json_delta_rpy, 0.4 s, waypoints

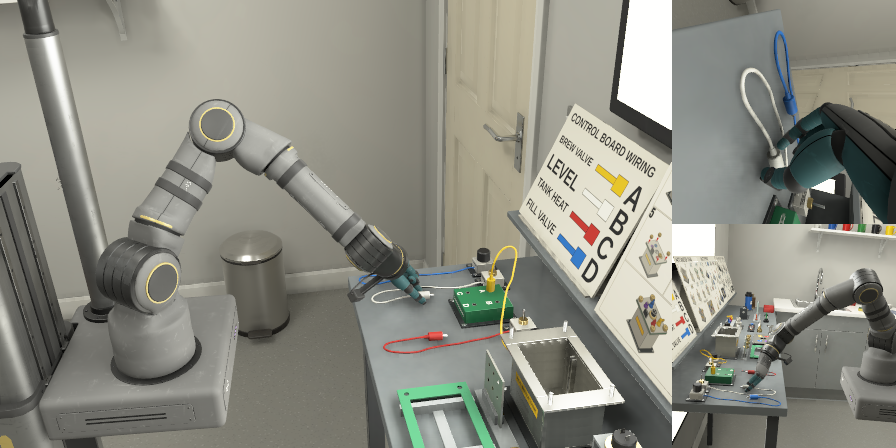R 525 150 12, 58 -1 -82, 2 100 0, 16, tips 13 19 104, 13 59 105, 5 37 62. Base. Camera 355 -951 718, 2 90 -45, 100 -5 -6

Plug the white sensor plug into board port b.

{"arm": {"position": {"x": -0.2, "y": 0.5, "z": -1.0}, "grip": 0.11, "thumb": {"thumb_x": -0.2, "thumb_y": 4.9, "thumb_z": 0.0}, "index": {"index_x": -0.1, "index_y": -5.1, "index_z": 0.0}, "middle": {"middle_x": -0.1, "middle_y": -0.2, "middle_z": -0.5}}}
